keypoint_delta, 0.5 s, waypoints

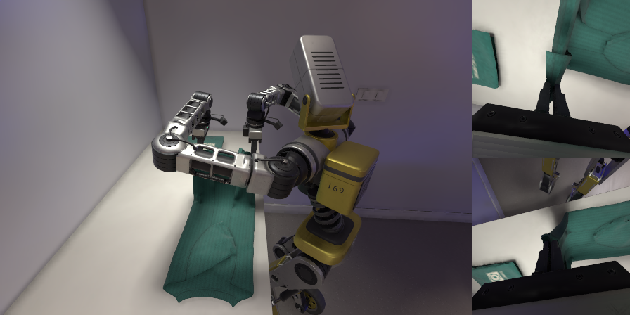R 78 437 799, 0 100 6, -6 6 -100, 3. L -140 439 818, -11 99 7, -7 6 -100, 8. Base. Camera 685, 1 50 87, 100 -2 0

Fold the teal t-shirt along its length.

R495485437502498510501500501 L497485436496499512495498503 B500500500
